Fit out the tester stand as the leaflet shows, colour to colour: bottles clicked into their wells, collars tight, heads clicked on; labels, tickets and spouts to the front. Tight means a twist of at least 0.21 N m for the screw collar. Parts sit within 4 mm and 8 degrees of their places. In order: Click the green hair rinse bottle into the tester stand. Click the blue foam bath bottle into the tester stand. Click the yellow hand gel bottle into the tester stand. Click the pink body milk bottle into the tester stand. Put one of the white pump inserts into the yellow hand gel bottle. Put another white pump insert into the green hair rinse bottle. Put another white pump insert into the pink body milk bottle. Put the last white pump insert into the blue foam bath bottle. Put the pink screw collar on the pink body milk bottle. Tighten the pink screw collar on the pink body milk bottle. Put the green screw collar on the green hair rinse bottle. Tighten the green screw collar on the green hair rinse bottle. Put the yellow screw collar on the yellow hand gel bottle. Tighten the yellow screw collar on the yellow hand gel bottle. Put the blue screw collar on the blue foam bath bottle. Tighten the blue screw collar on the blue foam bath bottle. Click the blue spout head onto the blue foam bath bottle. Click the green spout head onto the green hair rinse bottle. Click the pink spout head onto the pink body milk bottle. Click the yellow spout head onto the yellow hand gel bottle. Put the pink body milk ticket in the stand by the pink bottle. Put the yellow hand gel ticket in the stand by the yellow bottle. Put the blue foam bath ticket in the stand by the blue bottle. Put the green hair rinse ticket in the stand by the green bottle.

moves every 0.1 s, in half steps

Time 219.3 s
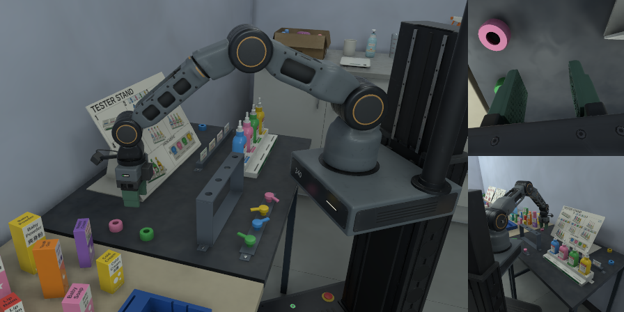C526 R440639464500600500509500600049e511541475

R437536433498494500500
R451530447500496502500
R466520462500498502500
R483510481
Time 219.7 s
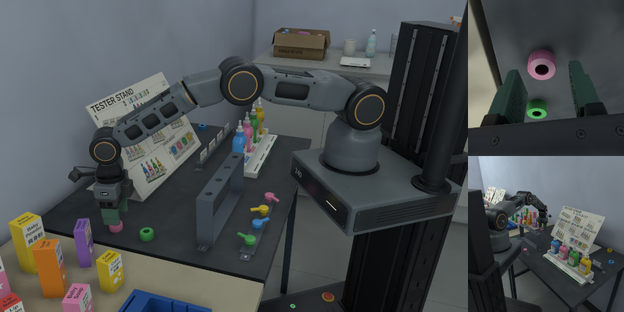C526 R431644454500600500507500600049e506559469

hold
R498500500
hold
hold
R500512500500498500500
